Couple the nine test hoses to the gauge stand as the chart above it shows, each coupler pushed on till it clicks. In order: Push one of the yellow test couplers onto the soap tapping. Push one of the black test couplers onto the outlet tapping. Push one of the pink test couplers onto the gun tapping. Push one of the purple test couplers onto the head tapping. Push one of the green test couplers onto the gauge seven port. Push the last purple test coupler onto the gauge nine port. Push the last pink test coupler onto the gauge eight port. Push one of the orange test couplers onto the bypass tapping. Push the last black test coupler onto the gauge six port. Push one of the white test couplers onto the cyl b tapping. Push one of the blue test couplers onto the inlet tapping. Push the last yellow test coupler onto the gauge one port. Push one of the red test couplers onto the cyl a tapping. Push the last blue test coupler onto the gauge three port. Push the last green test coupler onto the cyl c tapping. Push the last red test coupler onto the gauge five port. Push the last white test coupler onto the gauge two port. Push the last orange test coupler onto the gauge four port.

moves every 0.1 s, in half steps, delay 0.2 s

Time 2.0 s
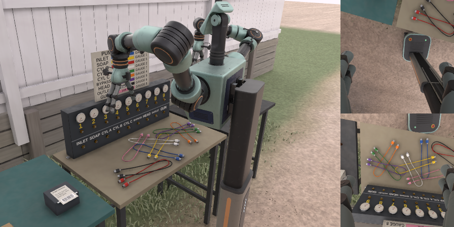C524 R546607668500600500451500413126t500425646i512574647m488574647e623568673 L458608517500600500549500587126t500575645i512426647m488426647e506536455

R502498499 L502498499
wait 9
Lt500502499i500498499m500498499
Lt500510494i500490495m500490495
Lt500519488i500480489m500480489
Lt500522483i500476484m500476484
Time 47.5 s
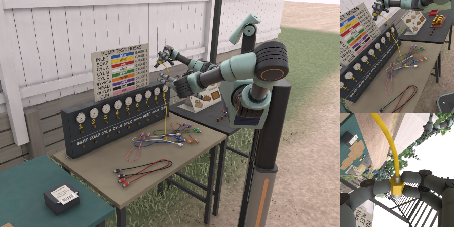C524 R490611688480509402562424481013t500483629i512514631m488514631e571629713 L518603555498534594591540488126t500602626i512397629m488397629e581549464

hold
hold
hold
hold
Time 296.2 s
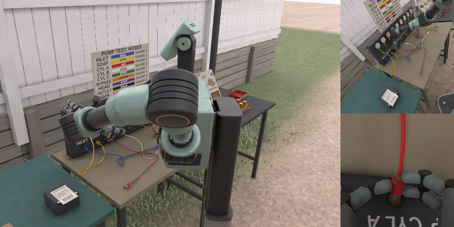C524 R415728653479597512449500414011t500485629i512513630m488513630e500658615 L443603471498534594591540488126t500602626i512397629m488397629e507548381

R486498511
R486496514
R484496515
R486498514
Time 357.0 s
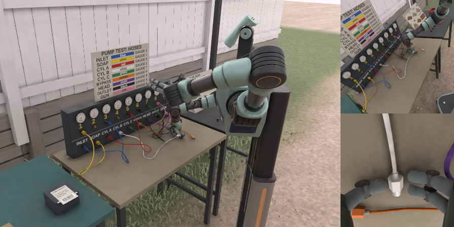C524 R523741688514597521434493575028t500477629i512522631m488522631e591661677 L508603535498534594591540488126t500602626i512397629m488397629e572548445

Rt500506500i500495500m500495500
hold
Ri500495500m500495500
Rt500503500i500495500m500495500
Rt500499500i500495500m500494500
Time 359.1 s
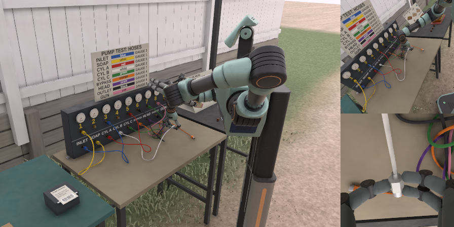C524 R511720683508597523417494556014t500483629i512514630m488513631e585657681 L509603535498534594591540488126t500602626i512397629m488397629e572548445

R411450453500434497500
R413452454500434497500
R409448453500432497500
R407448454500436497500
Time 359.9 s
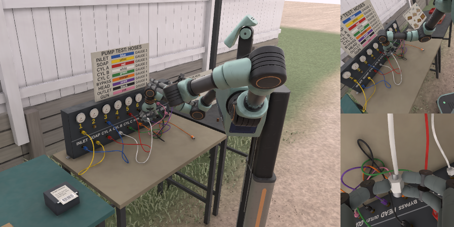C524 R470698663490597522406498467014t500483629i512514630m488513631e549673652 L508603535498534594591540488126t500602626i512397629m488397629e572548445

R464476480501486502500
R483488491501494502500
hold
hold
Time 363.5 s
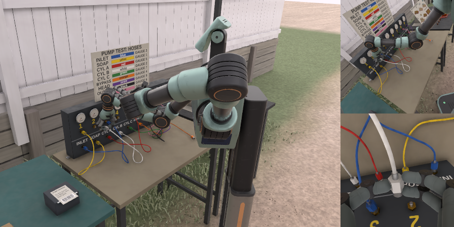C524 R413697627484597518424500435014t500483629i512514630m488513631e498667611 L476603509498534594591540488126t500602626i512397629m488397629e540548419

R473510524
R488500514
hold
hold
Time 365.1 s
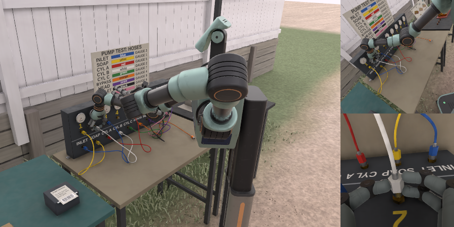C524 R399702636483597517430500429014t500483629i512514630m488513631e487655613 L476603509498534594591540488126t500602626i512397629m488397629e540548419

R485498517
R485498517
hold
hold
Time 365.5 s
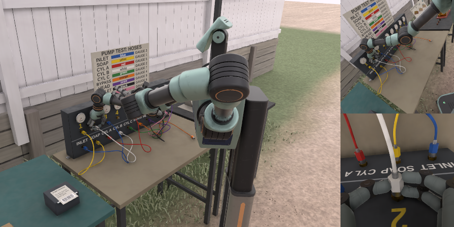C524 R397702638483597517430500428013t500484628i512514630m488512630e485652613 L477603508498534594591540488126t500602626i512397629m488397629e540548419

R496498508
R502498503
R507498499
R510498497
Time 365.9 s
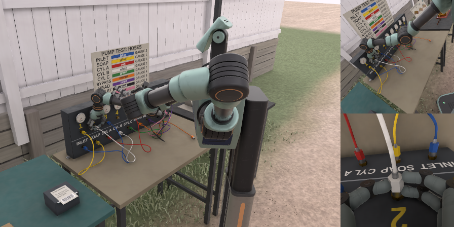C524 R397702638483597517430500428013t500484628i512514630m488512631e484652613 L476603508498534594591540488126t500602626i512397629m488397629e540548419

R512498496
hold
hold
R506494498500500500500
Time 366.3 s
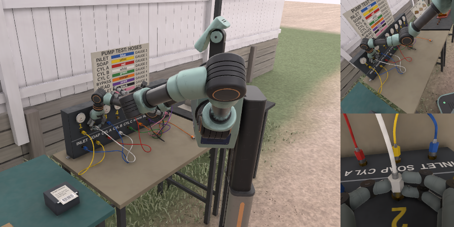C524 R397702638482597517430500428013t500484629i512514630m488513631e486654613 L475603509498534594591539488126t500602626i512397629m488397629e540548419

hold
hold
R506496498t500514492i500487494m500487492
Rt500512493i500489495m500489493
Rt500505497i500495498m500495497
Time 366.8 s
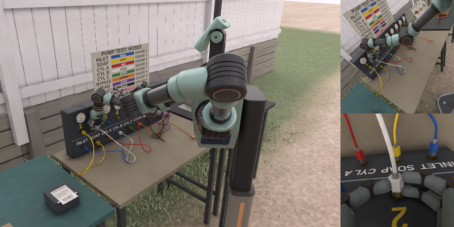C524 R397702638482597517430500428013t500484629i512514630m488513631e486654613 L476603509498534594591540488126t500602626i512397629m488397629e540549418

Rt500499500i500500499m500501500
Rt500498500i500502500m500502500
Rt500497500i500503500m500503500
Rt500496500i500503500m500504500
Rt500495500i500506499m500508499
Ri500504499
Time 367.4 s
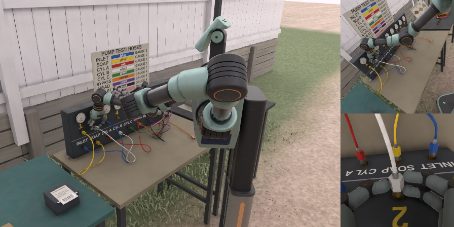C524 R398701637482597517430500428017t500482629i512517631m488515631e486654613 L476603509498534594591540488126t500602626i512397629m488397629e540549418

Ri500503500m500504500
Rm500501500
hold
hold
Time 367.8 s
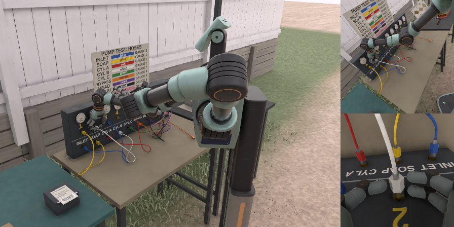C524 R398702637482597517430500429028t500477629i512522631m488522631e486654613 L476603509498534594591539488126t500602626i512397629m488397629e540548419

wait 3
R501496502
R501496502499500498500
hold
hold
R517488489
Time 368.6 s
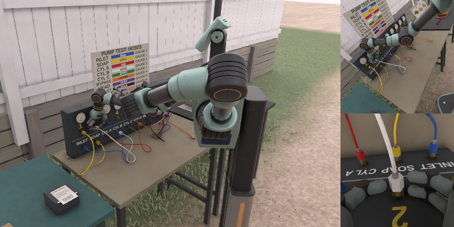C524 R397701637483597517430500428029t500477629i512522631m488522631e486653613 L476603509498534594591540488126t500602626i512397629m488397629e540548419

R531476478501504502500
R536470474501522502500
R534466475500542500500
R528472480498558501500
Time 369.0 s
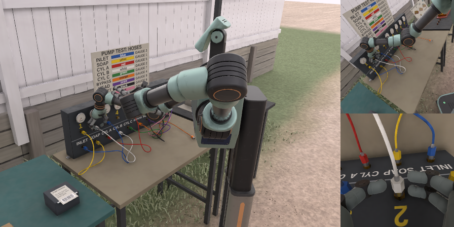C524 R401698635483597518428500431029t500477629i512522631m488522631e488657613 L476603509498534594591539488126t500602626i512397629m488397629e540548419

R524480486498568501500
R523486490500572500500
R521488491500570500500
R524490491501566502500
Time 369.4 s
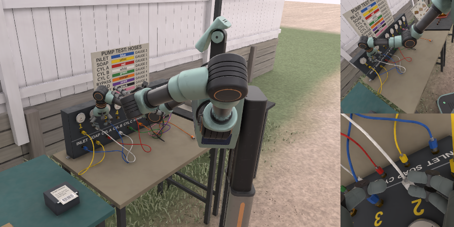C524 R407693631491597523405499468029t500477629i512522631m488522631e489659610 L476603509498534594591540488126t500602626i512397629m488397629e540548419

R525492490500560503500
R524494491498546501500
R519496492500532500500
R512498496
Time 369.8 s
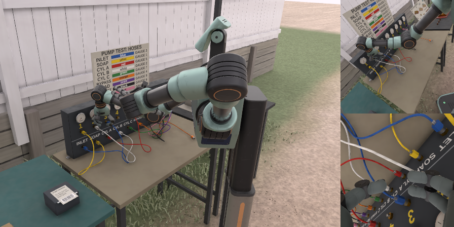C524 R412692629501597525401497514029t500477629i512522631m488522631e487658607 L476603509498534594591540488126t500602626i512397629m488397629e540548419

R504500499500504500500
hold
hold
hold
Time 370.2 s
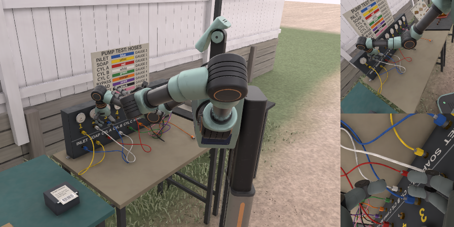C524 R413692628504597524403497524029t500477629i512522631m488522631e487658606 L476603509498534594591540488126t500602626i512397629m488397629e540548419

B496498500
B487496500
R507496502 B476494500
B467492500
B458490500
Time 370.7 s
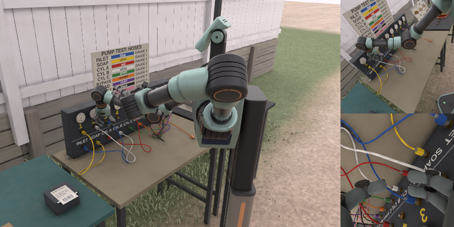C524 R414692628504597525403498524029t500477629i512522631m488522631e490658607 L477604509498534594591539488126t500602626i512397629m488397629e542549419

B450488500
B444486500
B441485500
B436484500
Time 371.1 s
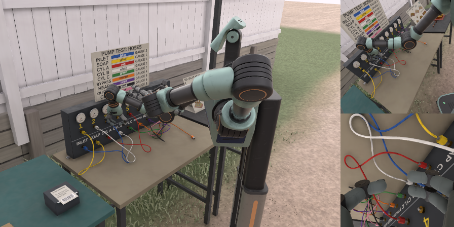C524 R436691633504597525403498524029t500477629i512522631m488522631e513658613 L499603514498534594591540488126t500602626i512397629m488397629e566549424

B433483500
B433483500
B433483499
B435484499
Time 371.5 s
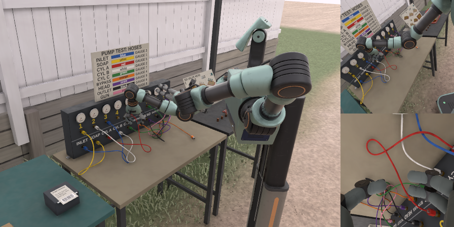C524 R459692639504597524403498524029t500477629i512522631m488522631e534658617 L522603520498534594591539488126t500602626i512397629m488397629e586549429

B440485500
B444486500
B451488500
B458489500
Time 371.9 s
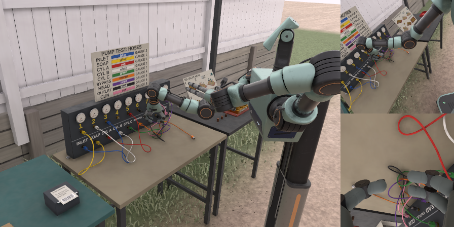C524 R488691646503597524403497524029t500477629i512522631m488522631e562658624 L551603527498534594591540488126t500602626i512397629m488397629e614548436

B466491500
B475494500
B485497500
hold
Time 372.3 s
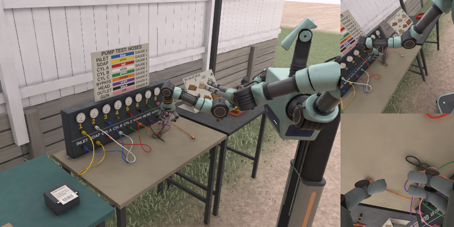C524 R507691650503597524403497524029t500477629i512522631m488522631e580658628 L569603531498534594591540488126t500602626i512397629m488397629e632548441

hold
hold
hold
hold
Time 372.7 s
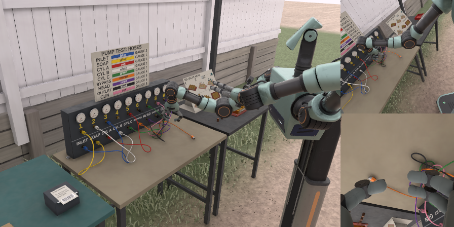C524 R511691651503597524403497524029t500477629i512522631m488522631e584658629 L573603532498534594591540488126t500602626i512397629m488397629e636548442

hold
hold
hold
hold
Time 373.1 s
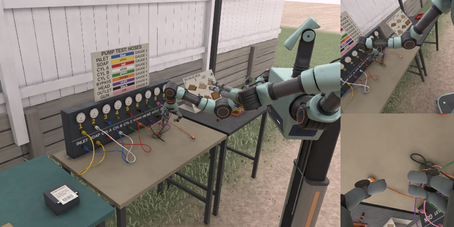C524 R510691651504597524403497524029t500477629i512522631m488522631e584658629 L573603532498534594591540488126t500602626i512397629m488397629e637549441

R512510511500512500500
R524520524500524500500
R537530537500540500500
R541534539500554503500
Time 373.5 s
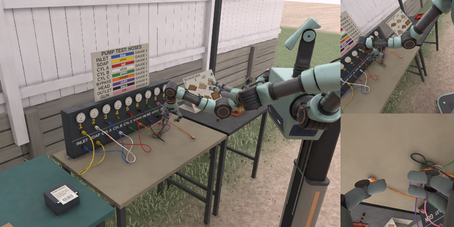C524 R511692651504597524404497527029t500477629i512522631m488522631e585658630 L572603532498534594591539488126t500602626i512397629m488397629e636548441

R540534540501564502500
R537534537501568502500 L503498500
R532530534501568502500
R532528534500570500500
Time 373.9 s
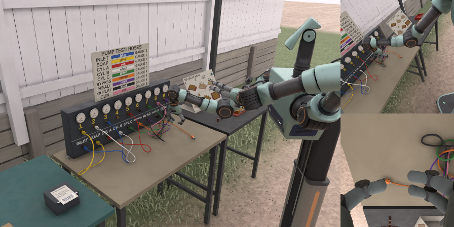C524 R519699659512597522420497560029t500477629i512522631m488522631e589661636 L573603532498534594591540488126t500602626i512397629m488397629e637549441

R532526531500570500500
R532526531501570502500
R532526531501570502500
R531526529501570502500
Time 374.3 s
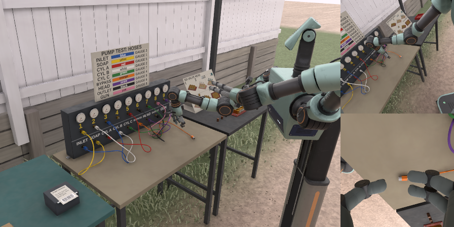C524 R525706666521597513460496591029t500477629i512522631m488522631e591660642 L572603532498534594591539488126t500602626i512397629m488397629e637548441

R531526529503570500500
R530526532502570499500
R530526532500570500500
R532528531501570502500
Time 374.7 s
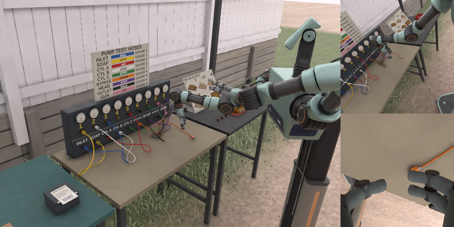C524 R532712672525597503510495599029t500477629i512522631m488522631e594659649 L573603532498534594591540488126t500602626i512397629m488397629e637548441

R535530534503570500500
R537530537502568499500
R540532537500566500500
R540532537501558502500
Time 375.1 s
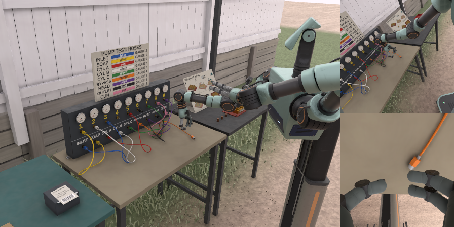C524 R538719679524597491558494581029t500477629i512522631m488522631e599659656 L573603532498534594591540488126t500602626i512397629m488397629e637548441

R535530534500544500500
R527522527500530500500
R516512513500516500500
hold
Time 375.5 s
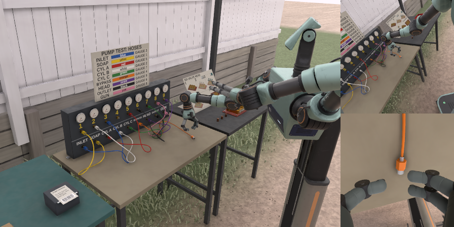C524 R546726686518597482586493551029t500477629i512522631m488522631e606659663 L573603532498534594591540488126t500602626i512397629m488397629e636548442

hold
hold
hold
hold
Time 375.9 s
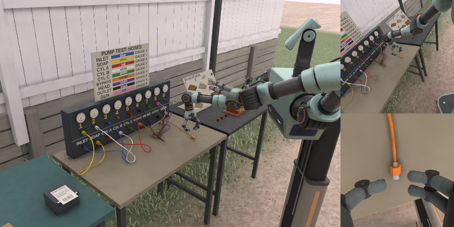C524 R547728688517597481589493545029t500477629i512522631m488522631e608659664 L573603532498534594591539488126t500602626i512397629m488397629e636548442

hold
R503498498
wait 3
R505506496
R507516492
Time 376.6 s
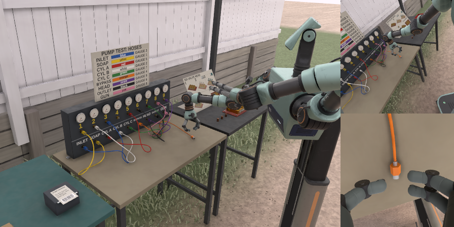C524 R547728688517597481589493545029t500477629i512522631m488522631e608659664 L573603532498534594591540488126t500602626i512397629m488397629e636548442

R510528487
R513538487501502502500
R510542490
R506540495
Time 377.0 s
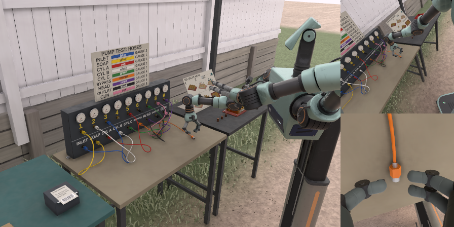C524 R549732686517597481589493545029t500477629i512522631m488522631e609661663 L573603532498534594591540488126t500602626i512397629m488397629e636548442

R502530499
R502518499
R502506499
R502500499
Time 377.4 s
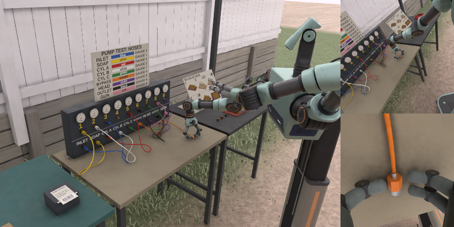C524 R549740686517597481590493544029t500477629i512522631m488522631e608662661 L573603532498534594591540488126t500602626i512397629m488397629e636548442

hold
Rt500505501i500496500m500496500
Ri500495500m500495500
Rt500505500i500495500m500495500
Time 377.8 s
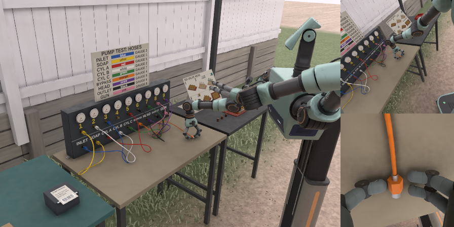C524 R549741686516597481590493544028t500477629i512522631m488522631e607662660 L573603532498534594591540488126t500602626i512397629m488397629e636548442

Rt500503500i500495500m500495500
Rt500502500i500495500m500495500
Rt500498500i500501500m500495500
Rt500504497i500497498m500496498
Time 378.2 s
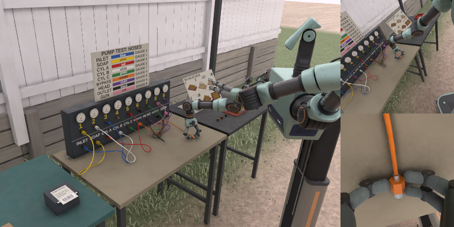C524 R549741685516597481589493544018t500482630i512516631m488516631e607662660 L573603532498534594591540488126t500602626i512397629m488397629e636548442

Rt500510493i500492495m500493495
Rt500515491i500488494m500490493
hold
Rt500513493i500488495m500489495
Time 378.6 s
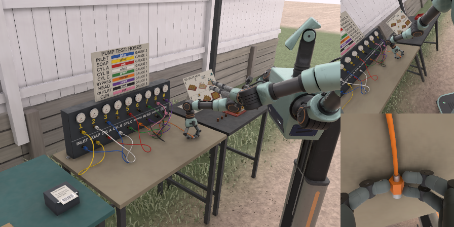C524 R549741685516597481589493544014t500483628i512515629m488514630e607662660 L573603532498534594591540488126t500602626i512397629m488397629e636548442

Rt500512494i500489496m500490495
Rt500509496i500492497m500492497
R502494499
R502478499
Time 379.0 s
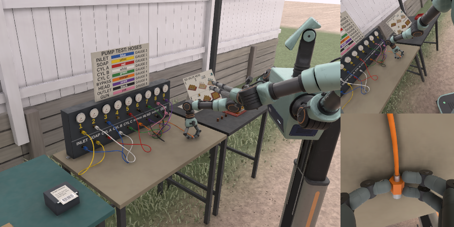C524 R549741685516597481589493544013t500484628i512514630m488514630e607662660 L573603532498534594591540488126t500602626i512397629m488397629e636548442

R499458498500496500500
R493444495500478500500
R488440492500458500500
R484448490500442500500
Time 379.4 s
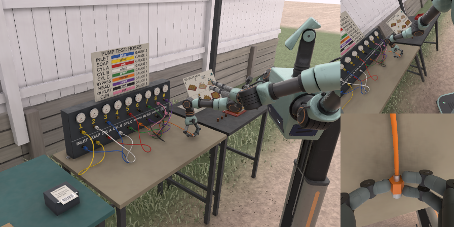C524 R549735685517597482588493547014t500483629i512514630m488513630e609662661 L573603532498534594591540488126t500602626i512397629m488397629e636548442

R482454487500434500500
R482460487499432498500
R483466488497432500500
R484468490497430500500
